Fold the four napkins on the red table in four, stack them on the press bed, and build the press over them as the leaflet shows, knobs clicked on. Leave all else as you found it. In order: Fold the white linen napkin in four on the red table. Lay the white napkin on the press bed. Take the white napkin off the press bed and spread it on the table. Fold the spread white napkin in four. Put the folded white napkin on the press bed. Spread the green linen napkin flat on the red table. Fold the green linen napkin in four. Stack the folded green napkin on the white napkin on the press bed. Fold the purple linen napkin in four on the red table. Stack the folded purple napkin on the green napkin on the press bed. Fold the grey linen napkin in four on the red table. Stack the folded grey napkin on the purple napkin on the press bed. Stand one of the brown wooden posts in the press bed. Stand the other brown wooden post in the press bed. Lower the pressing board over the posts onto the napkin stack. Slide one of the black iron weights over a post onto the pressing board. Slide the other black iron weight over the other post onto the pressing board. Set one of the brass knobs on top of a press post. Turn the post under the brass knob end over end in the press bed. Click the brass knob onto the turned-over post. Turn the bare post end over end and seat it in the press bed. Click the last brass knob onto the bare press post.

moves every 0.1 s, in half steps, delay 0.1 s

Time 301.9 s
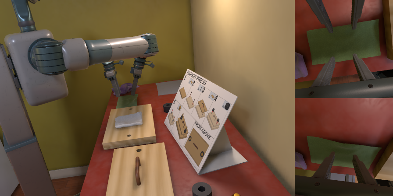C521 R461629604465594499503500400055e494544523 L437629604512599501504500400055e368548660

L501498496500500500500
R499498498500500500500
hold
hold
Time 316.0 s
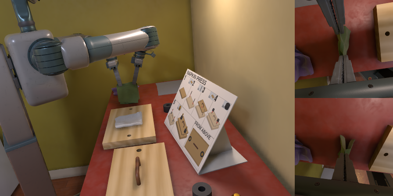C521 R467612603466594499504500400003e497534520 L445612603511599500504500400002e375539660

R536468488 L537468485
R532474489 L533476486
R528480488 L526482491
L514488493
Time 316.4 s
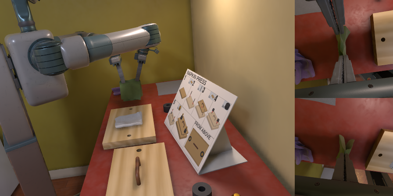C521 R472607602466594499504500400003e498532518 L450608601511599500504500400002e381537658

hold
hold
L499498498
hold
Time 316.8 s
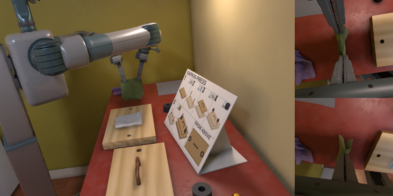C521 R473607601466594499504500400003e499532517 L451607601511599500504500400002e382536658

R501498497
hold
hold
hold
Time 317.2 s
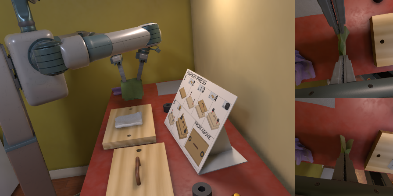C521 R473607601466594499504500400003e498532517 L451607601511599500504500400002e382536658

hold
R499498496
hold
hold
